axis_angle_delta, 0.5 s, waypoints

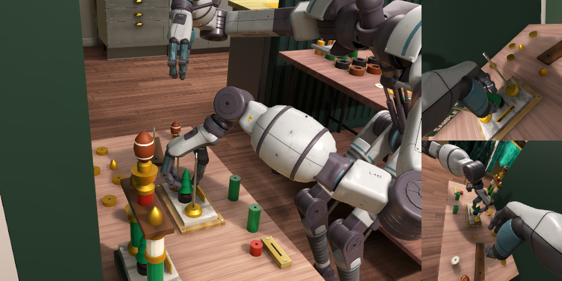R 654 -182 296, 0 0 -100, 58 82 0, 47, tips 21 24 153, 34 91 155, 9 92 155. L 740 86 86, -3 0 -100, -96 27 3, 24, tips 21 -33 153, 34 -76 155, 9 -79 154. Base. Camera 1096 944 698, -39 -79 -47, -91 41 6

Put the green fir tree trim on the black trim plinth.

right position: 0.0 0.0 0.0; gripper: 4.7; thumb: 0.0 0.0 0.0; index: 0.0 -0.1 0.0; middle: 0.0 -0.1 0.0
left position: 0.0 0.0 0.0; rotation: -0.18 0.98 0.00 0.5; gripper: 2.8; thumb: 0.0 0.2 0.0; index: 0.0 -0.1 0.0; middle: 0.0 -0.2 0.0
base: 0.0 0.0 0.0
